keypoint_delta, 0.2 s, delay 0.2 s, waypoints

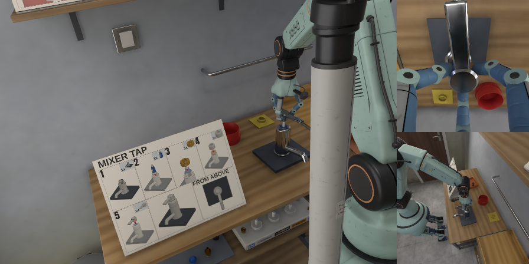R 250 577 916, -1 100 0, -100 -1 7, 33, tips 0 -25 146, 23 12 146, -20 12 145. Base. Camera 777, -6 56 83, 99 11 0

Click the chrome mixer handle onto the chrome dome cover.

R505510508487500502517500499t500521490i473484484m525485485 B500500500
